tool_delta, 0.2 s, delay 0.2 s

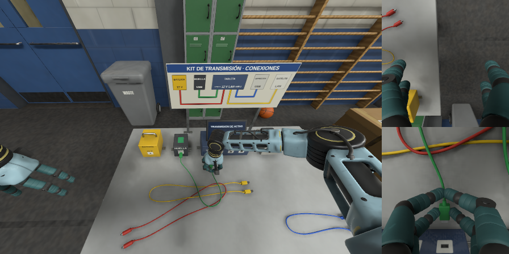R 105 607 322, 0 100 1, -100 1 -2, 0, tips 19 -7 127, 19 4 126, -19 13 131, -19 -16 131. L -430 386 146, 0 100 0, -100 0 -1, 112, tips 19 66 131, 19 -66 131, -19 -66 131, -19 66 131. Base. Camera 640, 0 70 71, 100 0 0

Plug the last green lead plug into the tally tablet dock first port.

R502500516500500500500t500508496i500488493m500477488r500523489 L499500500t500500500i500500500r500500500 B500500500
